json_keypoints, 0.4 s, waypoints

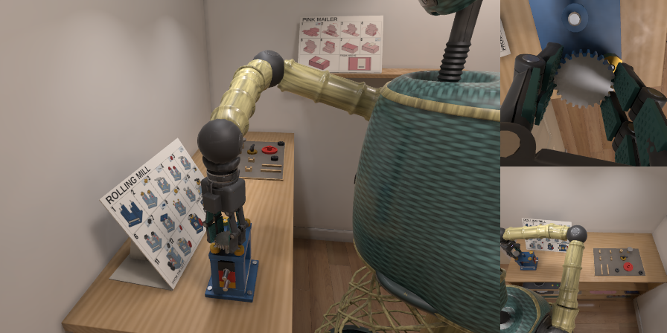R 387 371 194, 0 0 -100, -100 -2 0, 49. Base. Camera 43 771 624, 51 -74 -44, -83 -56 -1
{"arm": {"points": [386.4, 370.6, 313.6, 420.9, 371.5, 193.7, 352.1, 369.9, 193.6]}, "base": [0.0, 0.0, 0.000]}

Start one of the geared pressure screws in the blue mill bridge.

{"arm": {"points": [386.1, 370.0, 313.4, 407.0, 349.0, 193.4, 365.5, 391.0, 193.3]}, "base": [0.0, 0.0, 0.001]}
